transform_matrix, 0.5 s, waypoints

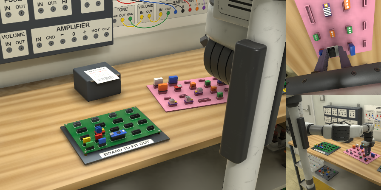R 549 -419 54, 0 0 -100, 91 -40 0, 27. Base. Camera -144 605 628, 64 -61 -47, -68 -73 2
matrix: 0.404 0.915 0.002 0.549 0.915 -0.404 -0.001 -0.419 0.000 0.002 -1.000 0.054; gripper: 0.027
base: 0.000 0.000 0.000

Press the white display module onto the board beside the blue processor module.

matrix: 0.332 0.943 0.003 0.546 0.943 -0.332 -0.004 -0.230 -0.002 0.004 -1.000 0.083; gripper: 0.000
